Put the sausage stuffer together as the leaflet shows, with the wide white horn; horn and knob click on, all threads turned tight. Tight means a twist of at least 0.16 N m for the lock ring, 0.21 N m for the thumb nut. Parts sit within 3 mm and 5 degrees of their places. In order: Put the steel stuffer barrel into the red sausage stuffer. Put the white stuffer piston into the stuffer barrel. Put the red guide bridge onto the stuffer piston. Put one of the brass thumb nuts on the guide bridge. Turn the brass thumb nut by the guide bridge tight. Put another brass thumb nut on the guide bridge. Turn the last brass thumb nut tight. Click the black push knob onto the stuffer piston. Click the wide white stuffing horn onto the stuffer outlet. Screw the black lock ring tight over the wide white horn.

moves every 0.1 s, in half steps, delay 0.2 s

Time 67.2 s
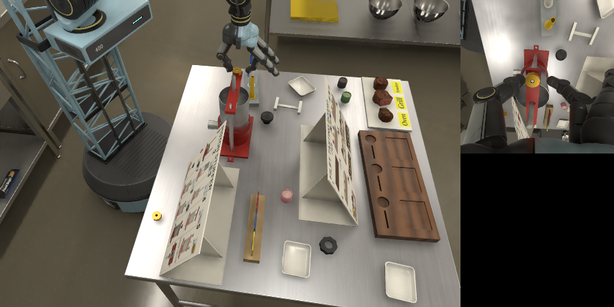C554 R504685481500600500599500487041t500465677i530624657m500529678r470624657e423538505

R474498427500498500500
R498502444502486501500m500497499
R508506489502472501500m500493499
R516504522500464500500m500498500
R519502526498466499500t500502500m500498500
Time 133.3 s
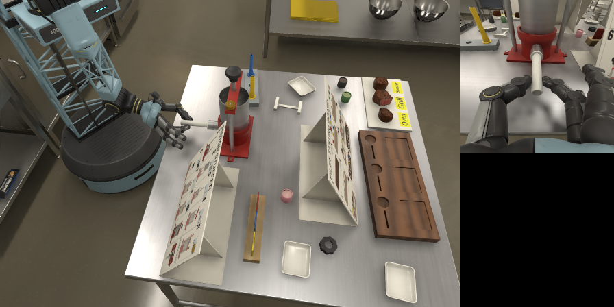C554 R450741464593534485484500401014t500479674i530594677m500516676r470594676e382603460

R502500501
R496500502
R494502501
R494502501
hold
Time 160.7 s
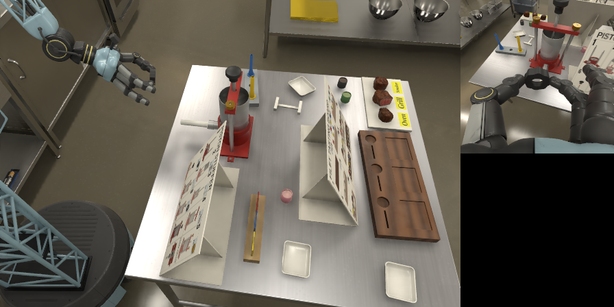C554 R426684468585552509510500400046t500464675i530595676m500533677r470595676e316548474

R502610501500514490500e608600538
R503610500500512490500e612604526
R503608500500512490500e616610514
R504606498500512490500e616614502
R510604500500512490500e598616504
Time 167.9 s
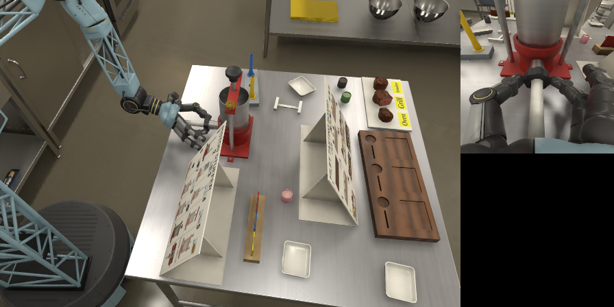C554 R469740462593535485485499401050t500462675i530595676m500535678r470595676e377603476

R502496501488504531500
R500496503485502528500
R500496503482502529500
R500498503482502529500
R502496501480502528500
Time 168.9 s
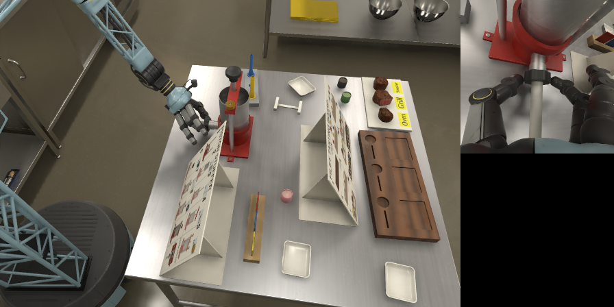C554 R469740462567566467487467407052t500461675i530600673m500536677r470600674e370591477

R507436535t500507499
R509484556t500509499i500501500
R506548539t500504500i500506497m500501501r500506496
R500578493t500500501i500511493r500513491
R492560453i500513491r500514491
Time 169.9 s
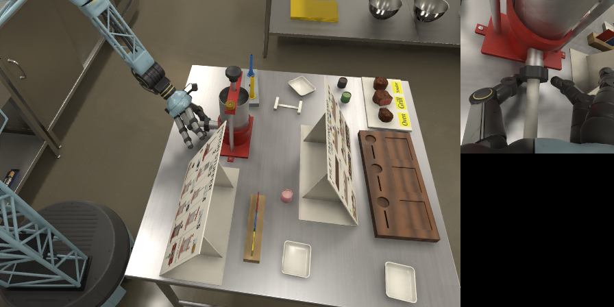C554 R469742460566567466488465407055t500459676i530618662m500538678r470619662e370591477

R505548541t500504500i500502499
R500580493t500501500i500502499r500505496
R491562451r500504496
R493518448m500490499
R496454468i500501499r500503497
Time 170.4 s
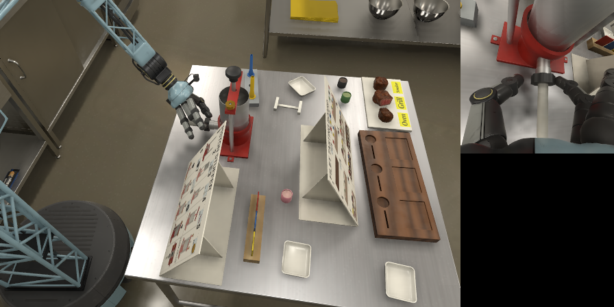C554 R470740466566567465487465407062t500461676i530624658m500546679r470622660e370592478

R498416499m500499500r500505496
R506434536
R508484557t500509499i500502498r500503497
R505548541t500504500
R500580493t500501500
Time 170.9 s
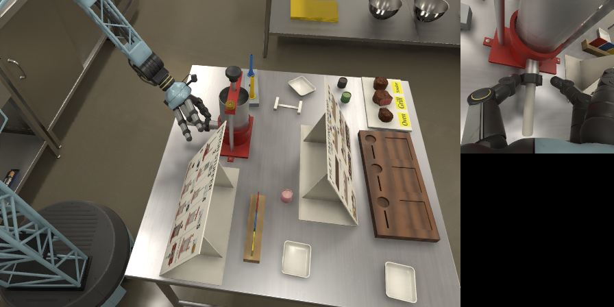C554 R469733461567567467488466407059t500455676i530623659m500537678r470623659e367585476

R492562453i500503497
R494518447m500490499
R496456468
R498416499m500499500
R506434536
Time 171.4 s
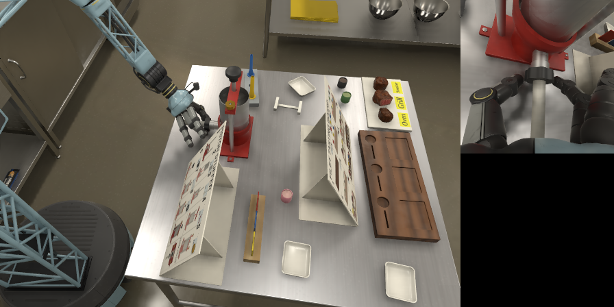C554 R470743462566567466487465407056t500461676i530622659m500540678r470624657e370594479

R508484557t500509499
R506548539t500504499
R500580493t500501500
R491562451
R493520448m500490499
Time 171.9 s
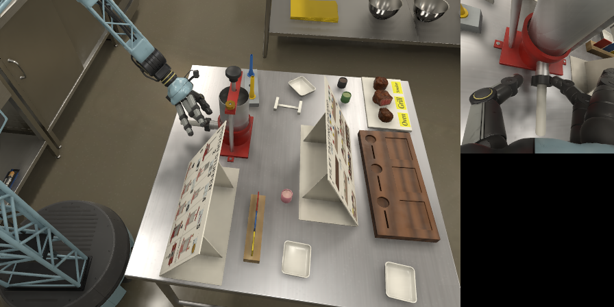C554 R471735468566567466487465407058t500461676i530622659m500542678r470625657e368589478

R496456468
R500416497m500498500
R507434535m500501500
R510484559t500509499m500501500
R505548541t500504499
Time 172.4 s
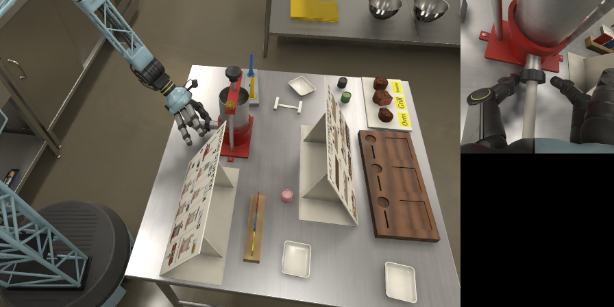C554 R470736461567567467488466407060t500453677i530622659m500537678r470625657e367588478

R499580492e513566529
R491562451m500496500e508544520
R492520450t500499500m500490499
R497456470t500499500
R498416499m500499500
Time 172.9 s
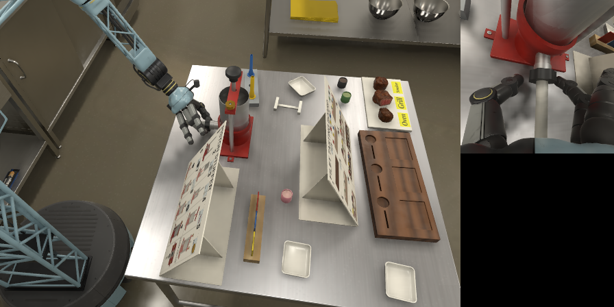C554 R470742464566567466487465407060t500461676i530622659m500544678r470625657e369595481

R507434535t500505499
R508484557t500509499
R506550539t500504500
R500580493
R492562453
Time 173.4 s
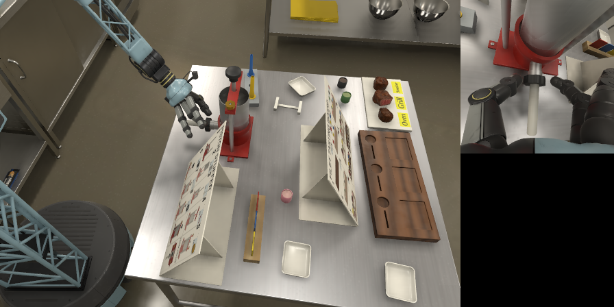C554 R471732466566567467488466407055t500459676i530622659m500537678r470625657e366587479

R493520448m500490499
R495456469t500499500
R500414497m500499500
R507434535t500505499
R508486557t500509499
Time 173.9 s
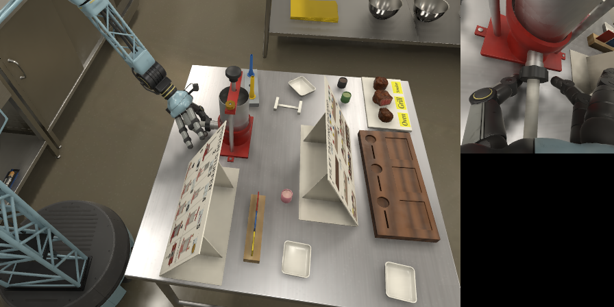C554 R470742460566567466488465407055t500459676i530622659m500538678r470625657e367593481

R505550541t500504499
R499580492
R491562451
R493520448t500499500m500490499
R498456469
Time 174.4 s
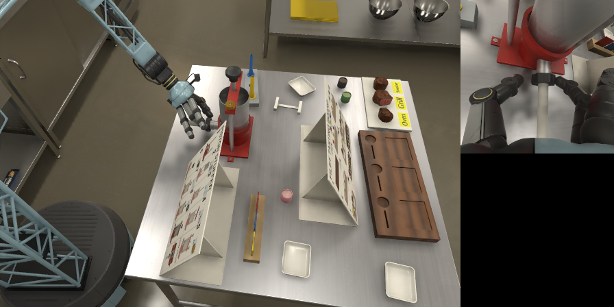C554 R471737467566567465487465407061t500461676i530622659m500545678r470625657e367594482

R498416499m500499500
R507434535t500505499
R508484557t500509499
R505550541t500505500e508546523
R499580492t500502500e512568531
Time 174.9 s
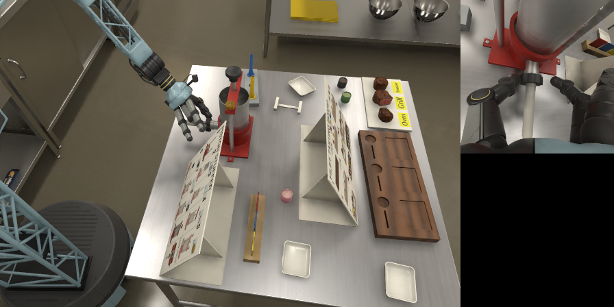C554 R470732462567567467488466407057t500457676i530622659m500537678r470625657e364587480

R491562454e508548520
R491530444t500499500m500491500e503516507
R495492462m500494500
R494488481m500498500
Rt500503500
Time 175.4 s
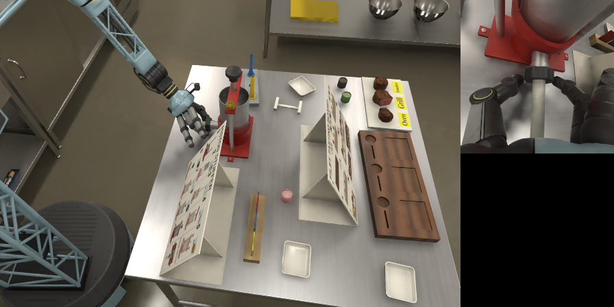C554 R471744460566567466487465407055t500461676i530622659m500539678r470625657e366597484

Rt500505500m500501500
R498492499t500506499
R501462506t500507499
R503424517t500508499
R507430542t500510498
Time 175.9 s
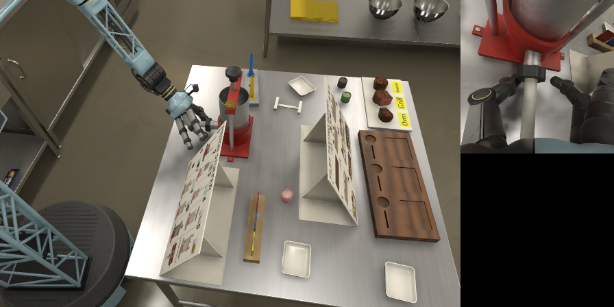C554 R470742458566567466488465407058t500456677i530622659m500537678r470625657e366595484

R507478559t500513498
R506548539t500505499
R500580493t500499500
R490556466t500497501
R495524469t500500501i500502498m500500501
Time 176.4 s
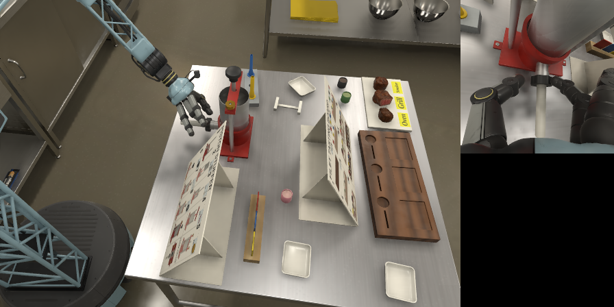C554 R472735468566567466487465407053t500464675i530622659m500540678r470625657e365591482

R501482488t500504501m500502500
R497480493t500505500
Rt500501500i500503497m500499500
Rt500506498i500502498m500489498r500498502
Rt500515496i500499500m500475495r500493506
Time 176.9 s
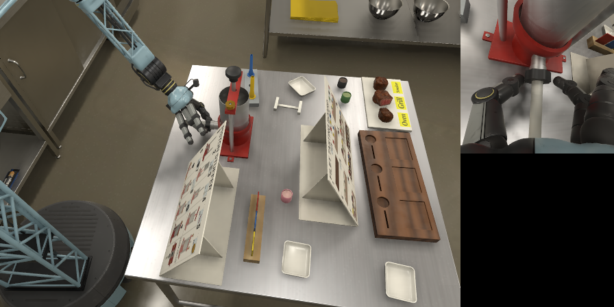C554 R470740463566567466488466407057t500463677i530621660m500543678r470625657e365594484

Rt500525492i500496503m500463488r500493506
Rt500528490i500494505m500463486r500492506
Rt500531489i500495504m500461485r500492506
Rt500530490i500496503r500492506
Rr500492505
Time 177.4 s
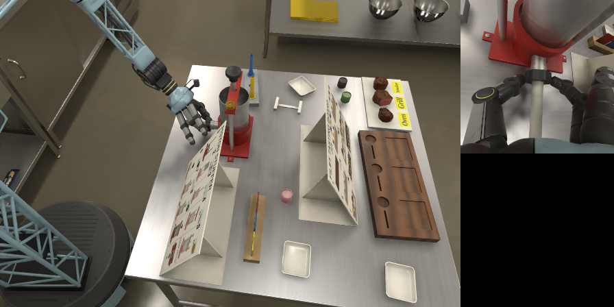C554 R471740463566567466488466407046t500465676i530614666m500535677r470618663e365594484

Ri500497502r500492505
Rr500492505
R500498497500500500500i500498501r500492505
R498498496508500499500r500492504e505490489
R499498494520500497500i500498501
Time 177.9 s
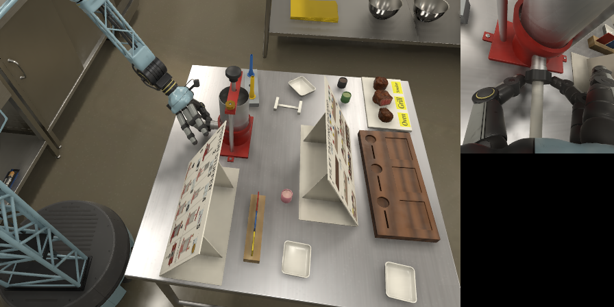C554 R471740463566567467487466407046t500466675i530609670m500535677r470607670e365594484

R499498494521500498500i500496502r500496502
R498498496i500496502r500496502
Ri500496502m500463486
Ri500495502m500463487
Rt500529490m500465488
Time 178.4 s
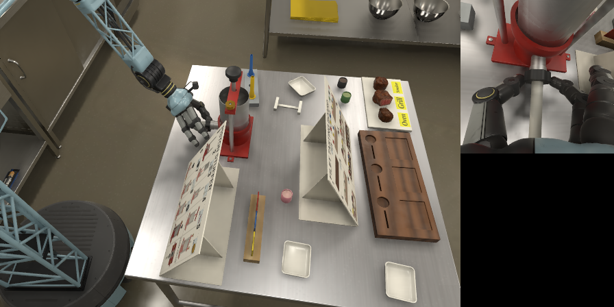C554 R471740462567569474487476404045t500465676i530604672m500533676r470597675e367591481

Rt500514496i500499500m500482496
Rt500499500i500503499m500499500r500501500
Rm500501500
hold
Rt500501500m500501500
R502498501t500500499m500501500
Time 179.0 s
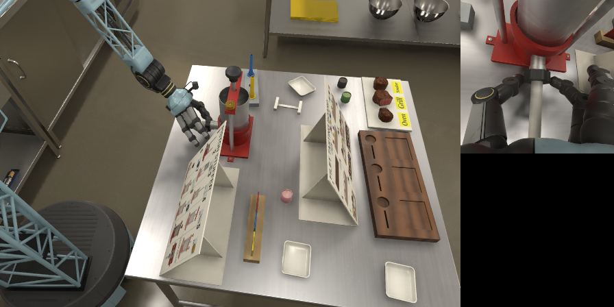C554 R470740462567569474487476404048t500463676i530602673m500534677r470596676e367591481

Rt500495499i500503498m500505500r500503498
R500500500t500492499i500512492m500509501r500514492
R488490503i500514490r500521487
R471474509t500496500i500515489m500504501r500520487
R457456516i500512491m500500501r500514489
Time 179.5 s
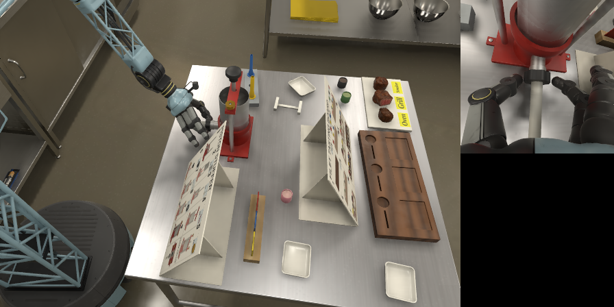C554 R471740462567569474487477404061t500457675i530609669m500541677r470603672e367591480

R449446520t500500501r500509492
R449438520i500504496r500506495
R453432518r500504497
R461416514i500501499
R469400509i500503497
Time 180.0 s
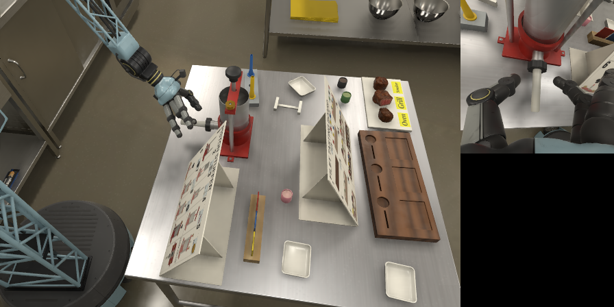C554 R460729466567569475487477403065t500455676i530624658m500543678r470622659e358579480

R473392507i500503497
R475398507i500505496
R481416509i500503497
R486442505
R493468503i500505496
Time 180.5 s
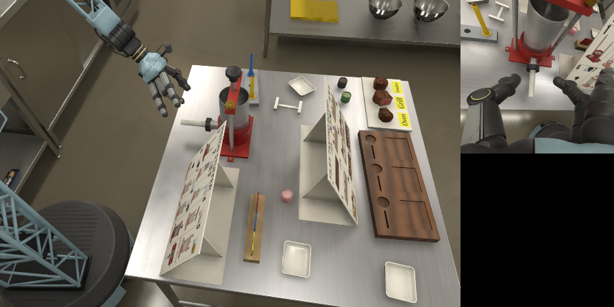C554 R451703469567569475487477403064t500455676i530621661m500543678r470624657e344559472

R499488502i500505496
hold
hold
hold
hold
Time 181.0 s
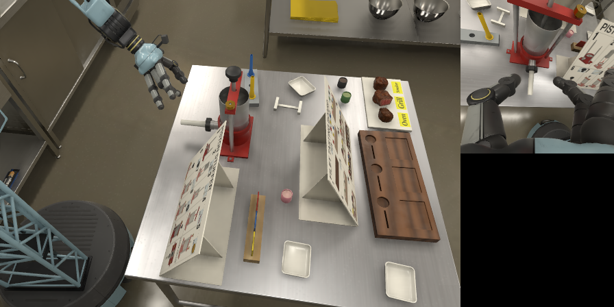C554 R450697470567570474487477404064t500455676i530624657m500543678r470624657e341553467

hold
hold
hold
hold
hold
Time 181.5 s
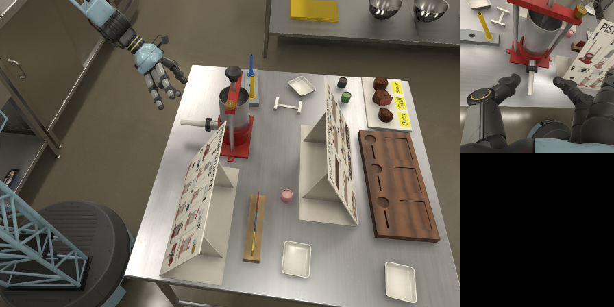C554 R450697470567569474487477404064t500455676i530625657m500543678r470624657e341553467

hold
hold
hold
hold
hold
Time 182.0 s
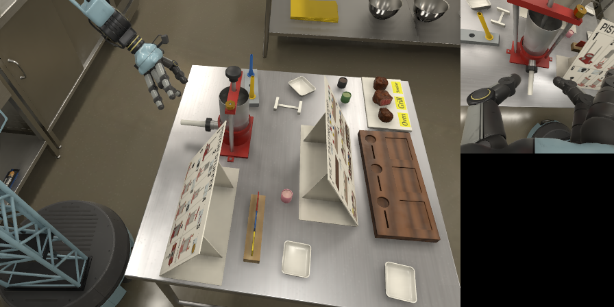C554 R450697470567569474487477404064t500455676i530625657m500543678r470624657e341553467

done
